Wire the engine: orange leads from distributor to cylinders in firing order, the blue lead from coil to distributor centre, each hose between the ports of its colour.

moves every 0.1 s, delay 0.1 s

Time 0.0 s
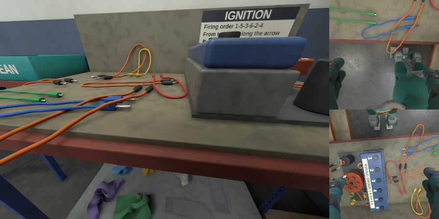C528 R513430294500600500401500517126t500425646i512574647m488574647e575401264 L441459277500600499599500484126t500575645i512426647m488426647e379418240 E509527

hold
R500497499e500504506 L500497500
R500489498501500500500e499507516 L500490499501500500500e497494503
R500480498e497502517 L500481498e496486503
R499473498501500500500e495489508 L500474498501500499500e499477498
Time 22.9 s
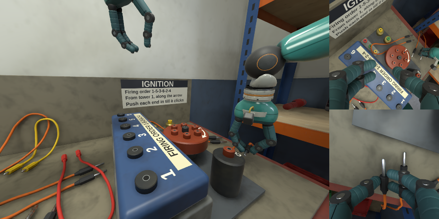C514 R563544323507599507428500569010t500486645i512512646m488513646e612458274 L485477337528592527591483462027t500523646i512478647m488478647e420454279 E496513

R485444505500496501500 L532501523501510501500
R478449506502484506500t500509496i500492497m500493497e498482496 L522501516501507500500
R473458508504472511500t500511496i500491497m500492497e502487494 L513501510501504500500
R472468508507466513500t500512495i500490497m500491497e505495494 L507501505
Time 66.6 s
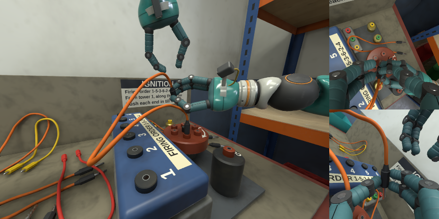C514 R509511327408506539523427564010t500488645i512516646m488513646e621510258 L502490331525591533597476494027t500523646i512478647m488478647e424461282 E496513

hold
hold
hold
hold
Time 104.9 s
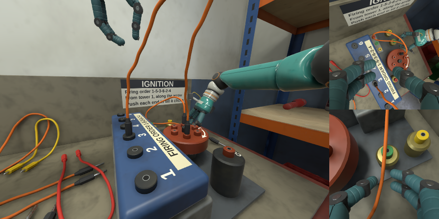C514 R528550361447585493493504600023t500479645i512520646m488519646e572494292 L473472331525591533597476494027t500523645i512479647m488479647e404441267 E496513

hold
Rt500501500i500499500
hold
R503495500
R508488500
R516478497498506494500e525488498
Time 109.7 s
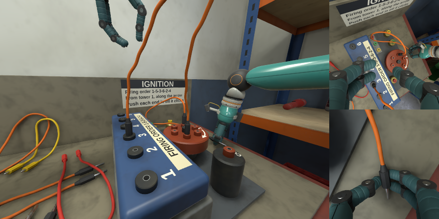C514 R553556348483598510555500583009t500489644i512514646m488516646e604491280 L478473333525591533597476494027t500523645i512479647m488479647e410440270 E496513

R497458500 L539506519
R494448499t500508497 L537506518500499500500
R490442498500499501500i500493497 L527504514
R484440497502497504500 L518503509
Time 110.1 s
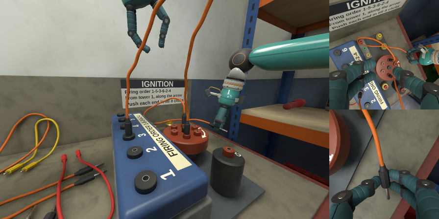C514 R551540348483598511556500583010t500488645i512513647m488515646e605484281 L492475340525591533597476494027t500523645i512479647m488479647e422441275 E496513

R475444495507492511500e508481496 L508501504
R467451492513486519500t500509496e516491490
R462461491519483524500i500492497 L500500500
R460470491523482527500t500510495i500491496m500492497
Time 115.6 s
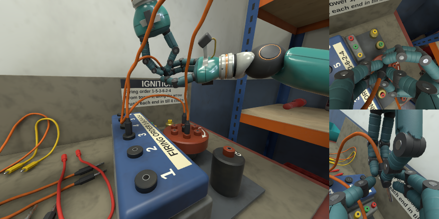C514 R503497339410509542530443577029t500476645i512523646m488521646e610511268 L498492338527589536596474493004t500510644i512490646m488488645e420447277 E496513

Rt500503500
R501500500
R507499497e507495496
R514497493 L499499500
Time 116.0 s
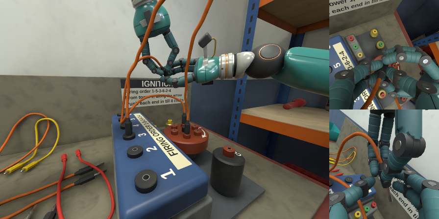C514 R503497339410509542530443577027t500477645i512521647m488521647e610511268 L498492338527589536596474493004t500510644i512490646m488488645e420447277 E496513

R522489489 L496495498
R526478487 L491490495499499500500
R522460488 L484483490495498501500
R515447490 L477481486488497502500
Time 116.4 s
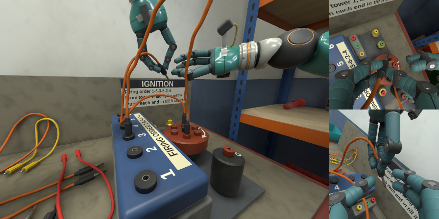C514 R512490335410509542530443576027t500477645i512521647m488521647e618507263 L495489337526590535596474494004t500510644i512490646m488488645e419446276 E496513

R510440493 L472486486477495504500
R507441496 L471494488469493506500
R505447497e502467508 L474503488466493508500t500486493i500516492m500511495
R505456497 L476511487467493509500t500484492i500518491m500513494
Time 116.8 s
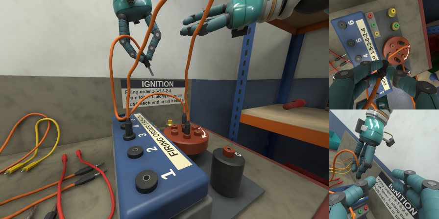C514 R517465332410509542530443576027t500477645i512521647m488521647e622494265 L484484330520598503597480510004t500510644i512490646m488488645e420444276 E496513

R503468498 L479522488473494508500t500482490i500519490m500515493
R501479498 L483530490481496506500t500484492i500517491m500513494
R500490499 L488535494489498503500t500486494i500516493m500511496
L493534496t500489495i500514494m500509497
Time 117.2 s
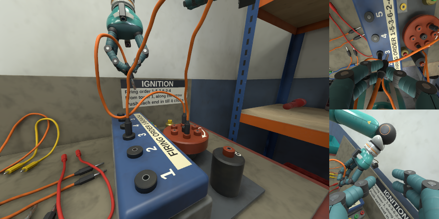C514 R518452331410509542530443577027t500477645i512521647m488521647e622485267 L475494324512594469597495522004t500510644i512490646m488489645e429450280 E496513

L496533497499500501500
L496531498
L497525498
L498517499
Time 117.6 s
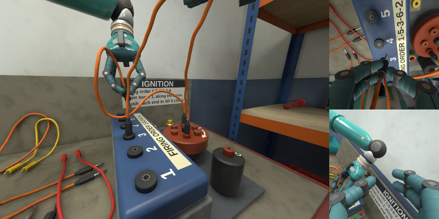C514 R518452331410509542530443576027t500477645i512521647m488521647e622484267 L473508323511594467597496522004t500511644i512490646m488489645e425457281 E496513

R500500500 L500508499
hold
hold
L500500500
hold
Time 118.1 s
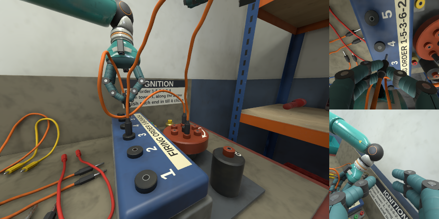C514 R518452331410509542530443576027t500477645i512521647m488521647e622484267 L473511322511594467597496522004t500511644i512490646m488489645e423459281 E496513

L499502500501501504500
L499504501502503510500
L499507501502505514500
L499508500501505514500
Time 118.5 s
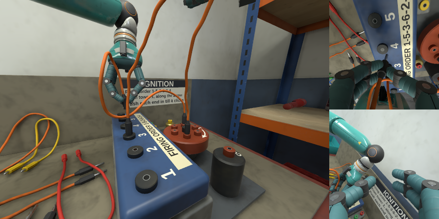C514 R518452331410509542530443576027t500477645i512521647m488521647e622484267 L472512323501595468598505519004t500511644i512490646m488489645e426459282 E496513

L499509500501503510500
L499509500
L499510500
L500510500500500500500
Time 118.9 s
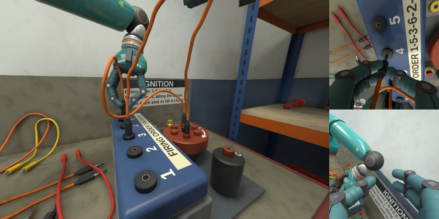C514 R518452331410509542530443576027t500477645i512521647m488521647e622484267 L472516323489595469597517516004t500511644i512490646m488489645e431459283 E496513

L501510500
L501510499
L500511499t500487494i500515493m500509496
L500514499t500485493i500517492m500511496
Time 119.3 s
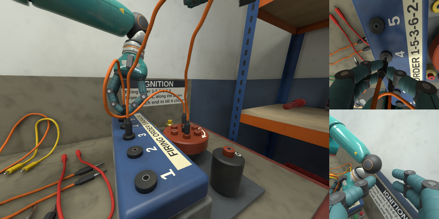C514 R518452331410509542530443576027t500477645i512521647m488521647e622484267 L472519323489595470597517516004t500511644i512490646m488489645e431461283 E496513

L500513499t500482491i500519490m500513494
L500514499t500482491m500514494
L500517498i500520490
L500518498t500480489i500517492
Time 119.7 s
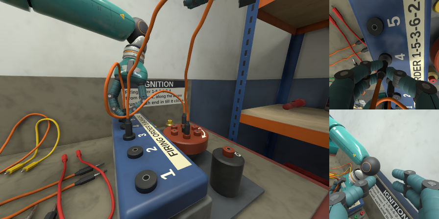C514 R518453331410509542530443576027t500477645i512521647m488521647e622485267 L472523323489595470597517516003t500510643i512490646m488489644e431462284 E496513

L500511498
L500510498
hold
hold
hold
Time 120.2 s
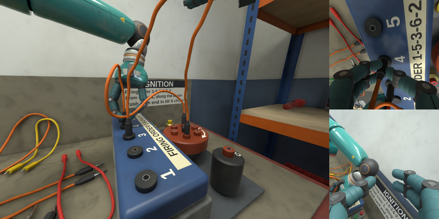C514 R518453331410509542530443577027t500477645i512521647m488521647e622485267 L472524323488595470597517516003t500509643i512489645m488489644e431463284 E496513

R500499501
R500498501
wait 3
L500507498
L500504498
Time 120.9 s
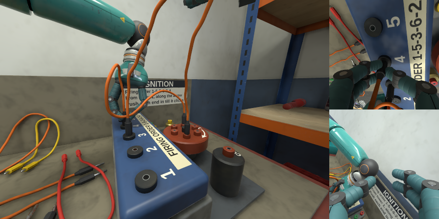C514 R518452331410509542530443576027t500477645i512521647m488521647e622484267 L472524323488595470597517516003t500509643i512489645m488489645e431463284 E496513

L500501498
L500499498
hold
R500500500
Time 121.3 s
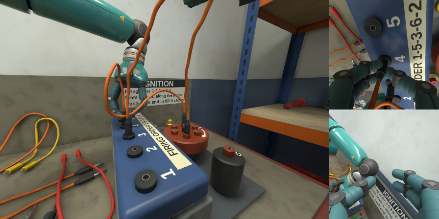C514 R518452331410509542530443576027t500477645i512521647m488521647e622484267 L472524322488595470597517516003t500509643i512489646m488489645e431463284 E496513

hold
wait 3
R500502499
R500503499
hold
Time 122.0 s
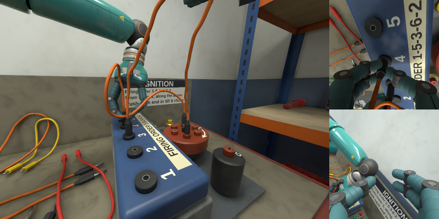C514 R518452331410509542530443576027t500477645i512521647m488521647e622484267 L472524322489595470597517516003t500509643i512489646m488489645e431463283 E496513

hold
hold
L500500500500500500500
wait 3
L500500499t500487494i500512495m500509496
Lt500497499i500503499m500502499
Lt500501500i500499500m500499500
Lt500502500i500498500m500498500
Lt500503500i500497500m500497500
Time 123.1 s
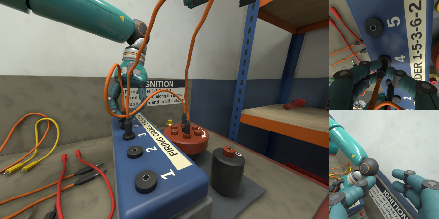C514 R518452331410509542530443576027t500477645i512521647m488521647e622485267 L472524322489595470597517516006t500511644i512488646m488487645e431463283 E496513

Lt500505500i500493500m500494500
Lt500508501i500491500m500492501
Lt500508501i500491500m500494501
Lt500506501i500496500m500497501
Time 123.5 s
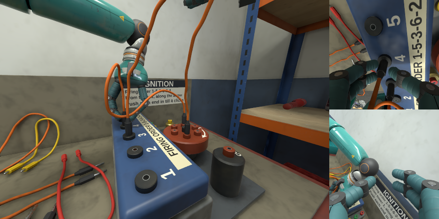C514 R518452331410509542530443576027t500477645i512521647m488521647e622485267 L472524322489595470597517516021t500518644i512480646m488480646e431463284 E496513

Lt500503501i500499501
hold
Lt500501501
L500498501
L500491501499500500500
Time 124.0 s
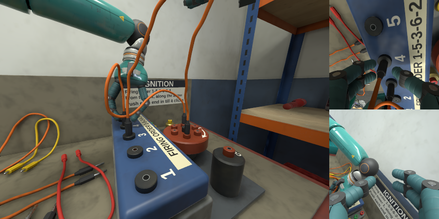C514 R518453331410509542530443576027t500477645i512521647m488521647e622485267 L472524322489595470597517516025t500522645i512479647m488479646e431463284 E496513

L501483503499502500500
L504475508500508500500
L505469513500513500500
L502462516500514501500e527480497
